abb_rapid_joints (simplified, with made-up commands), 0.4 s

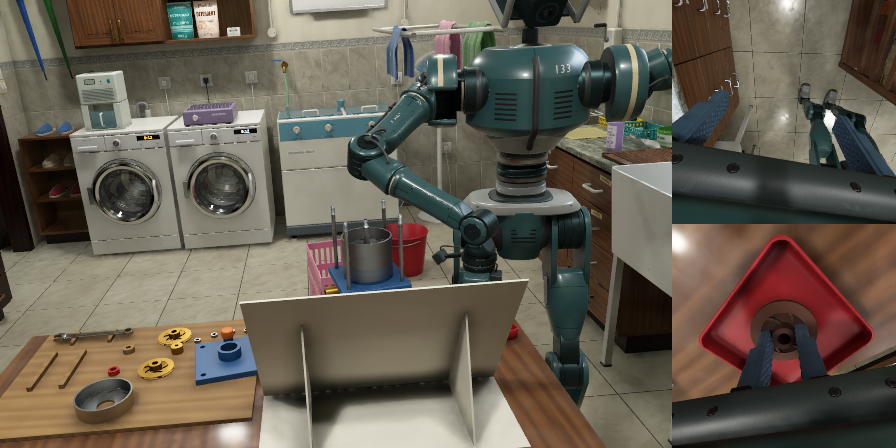R joints 68 33 -99 88 -109 69 -19, 455 -145 845, 1 0 -100, -98 19 -1, 25. L joints -18 116 21 105 114 -84 23, 395 406 1168, 0 0 -100, 0 -100 0, 110. Torso joints 494. Base. Camera 1600 -238 1463, -93 -16 -33, -15 99 -6
T_ROB_R: MoveAbsJ [68.1,32.6,-99.1,88.2,-109.1,69.0,-18.6], v10, fine, tool0;
T_ROB_R: g_MoveTo 24.6;
T_ROB_L: MoveAbsJ [-18.4,115.6,21.1,105.2,113.7,-84.5,22.9], v10, fine, tool0;
T_ROB_L: g_MoveTo 110.0;
Set_torso [494.2];
Set_base [0.0,0.0,0.0];

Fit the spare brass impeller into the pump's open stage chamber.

T_ROB_R: MoveAbsJ [68.3,32.7,-99.0,88.5,-109.0,69.2,-18.5], v10, fine, tool0;
T_ROB_R: g_MoveTo 38.1;
